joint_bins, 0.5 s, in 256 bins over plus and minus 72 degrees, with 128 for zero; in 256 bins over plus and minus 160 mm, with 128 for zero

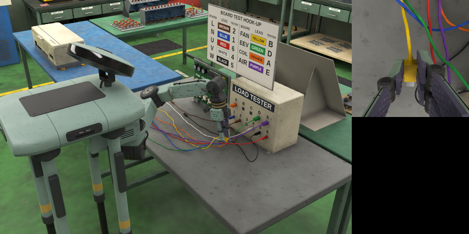R joints -50 96 65 113 -107 -99 0, 653 -87 966, 7 -18 -98, 93 38 0, 16. Torso joints 600. Base. Camera -327 -1225 1900, 47 74 -49, 84 -54 -2

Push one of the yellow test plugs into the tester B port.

124 140 128 100 132 123 102 0 128 128 128 128
